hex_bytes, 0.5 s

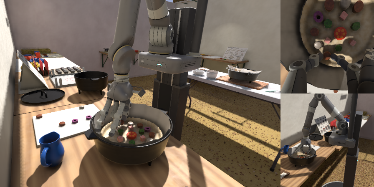R -68 352 606, -1 100 -2, -40 -2 -91, 22, tips 0 -25 175, 30 119 162, 0 21 178, -30 120 161. Base. Camera 439, 2 35 94, 100 -5 0

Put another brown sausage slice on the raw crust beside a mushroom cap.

8057F68B3800800800DEC800800800800800800800800800800800800800800800
